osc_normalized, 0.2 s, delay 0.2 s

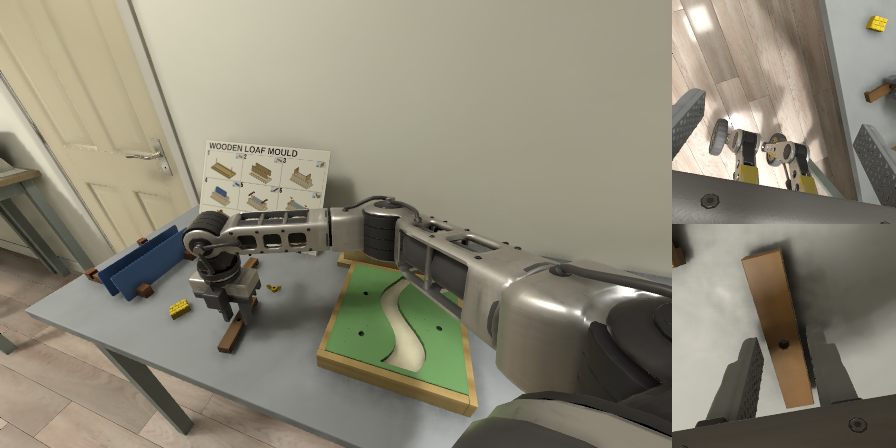R 493 -62 880, 0 0 -100, -69 -73 0, 33. L 398 288 1150, 27 -21 -94, 13 -96 26, 110. Base. Head -34 33. Camera 113 -50 1318, 69 -47 -55, -56 -83 0

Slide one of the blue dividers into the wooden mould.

[0.000, -0.001, -0.002, 0.000, 0.000, 0.000, 0.40, 0.000, 0.000, 0.000, 0.000, 0.000, 0.000, -1.00, 0.000, 0.000, 0.000, 0.000, 0.000]
